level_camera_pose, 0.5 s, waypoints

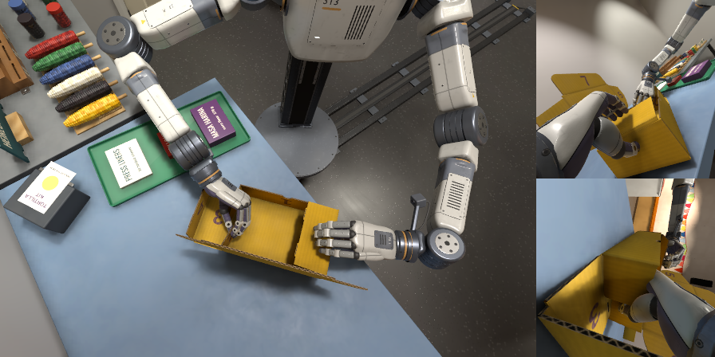R -52 700 133, -4 59 -80, 100 -2 -7, 0, tips 14 42 124, 21 57 126, 4 52 126, -12 51 120, -28 51 109. L 168 631 110, -68 73 8, 73 68 -9, 58, tips 15 -10 125, 21 -83 126, 4 -83 125, -12 -81 122, -27 -82 109. Base. Camera 1537, 5 93 36, 100 -5 0
R487675283496559420600498493000t500500500i500500500m500500500r500500500l500500500 L542658277432573508573568491058t500500500i500500500m500500500r500500500l500500500 B500500500

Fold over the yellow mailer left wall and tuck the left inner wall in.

R487677283496558419600499494000t502519492i499487495m500495497 L541661277451587506586550490042t500490500i500508500m500508500r500508500l500507500
